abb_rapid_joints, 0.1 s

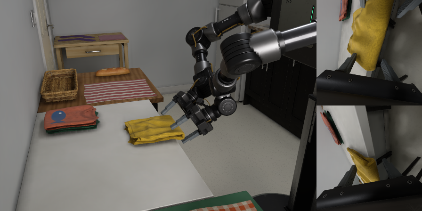R joints 59 32 -117 103 28 -57 -6, 567 -136 15, 80 22 -56, -56 -5 -83, 75. L joints 77 -9 -133 89 -53 -68 101, 558 -5 15, 83 -9 -55, -56 -5 -83, 72. Torso joints 800. Base. Camera 820 977 574, -17 -90 -40, -98 19 -2
T_ROB_R: MoveAbsJ [59.3,32.4,-117.1,102.9,28.1,-56.7,-6.4], vmax, fine, tool0;
T_ROB_R: g_MoveTo 75.5;
T_ROB_L: MoveAbsJ [76.9,-8.8,-132.8,88.6,-52.8,-68.3,100.6], vmax, fine, tool0;
T_ROB_L: g_MoveTo 71.9;
Set_torso [800.1];
Set_base [0.0,0.0,0.0];

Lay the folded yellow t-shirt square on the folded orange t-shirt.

T_ROB_R: MoveAbsJ [58.7,31.9,-118.3,102.0,30.6,-55.9,-7.9], vmax, fine, tool0;
T_ROB_R: g_MoveTo 72.5;
T_ROB_L: MoveAbsJ [76.1,-8.6,-133.2,88.0,-51.2,-68.8,99.2], vmax, fine, tool0;
T_ROB_L: g_MoveTo 63.9;
